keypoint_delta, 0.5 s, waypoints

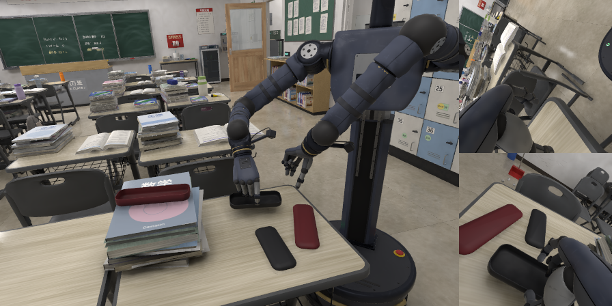R 52 460 745, 12 99 0, 4 0 -100, 33, tips 16 15 111, 15 81 114, 7 45 64, -10 43 56, -21 42 51. L 190 446 837, -33 94 -3, 11 0 -99, 72, tips 15 -3 125, 24 -90 126, 6 -91 125, -10 -40 66, -22 -39 60. Camera 1267, -2 38 93, 100 7 0

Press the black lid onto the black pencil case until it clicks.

R557517577499499487503499518t500516497i503480493m500500500r500500500l500500500 L486511499501500495500500504t500500500m500500500r500501499l500500500
